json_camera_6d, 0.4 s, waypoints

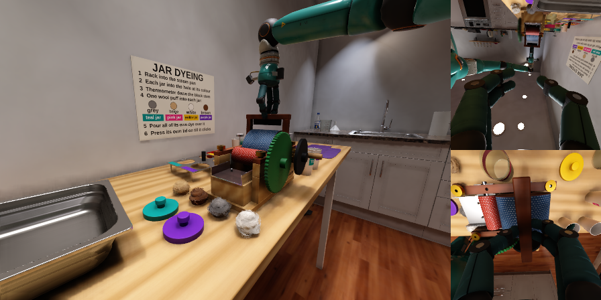R 138 -120 532, 2 98 21, 64 -17 74, 15, tips 0 -18 145, 12 14 146, -12 15 147. L -295 16 57, 72 -19 67, -69 -16 71, 35, tips 0 27 145, 12 -26 147, -12 -25 146. Base. Head -46 12. Camera 1088, 0 -98 -20
{"right": {"position": [0.138, -0.120, 0.532], "rotation": [-0.764, -0.126, 0.633, 0.645, -0.175, 0.744], "gripper": 0.015, "thumb": [0.000, -0.018, 0.145], "index": [0.012, 0.014, 0.146], "middle": [-0.012, 0.015, 0.147]}, "left": {"position": [-0.295, 0.016, 0.057], "rotation": [0.026, 0.970, 0.241, -0.691, -0.157, 0.706], "gripper": 0.035, "thumb": [0.000, 0.027, 0.145], "index": [0.012, -0.026, 0.147], "middle": [-0.012, -0.025, 0.146]}, "base": [0.000, 0.000, 0.000], "head": [-0.800, 0.202]}

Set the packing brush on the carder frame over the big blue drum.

{"right": {"position": [0.138, -0.114, 0.533], "rotation": [-0.764, -0.126, 0.633, 0.645, -0.175, 0.744], "gripper": 0.001, "thumb": [0.000, 0.010, 0.131], "index": [0.012, -0.010, 0.133], "middle": [-0.012, -0.010, 0.135]}, "left": {"position": [-0.295, 0.016, 0.056], "rotation": [0.026, 0.970, 0.241, -0.691, -0.157, 0.706], "gripper": 0.036, "thumb": [0.000, 0.027, 0.145], "index": [0.012, -0.027, 0.146], "middle": [-0.012, -0.026, 0.146]}, "base": [-0.001, 0.000, 0.000], "head": [-0.799, 0.202]}
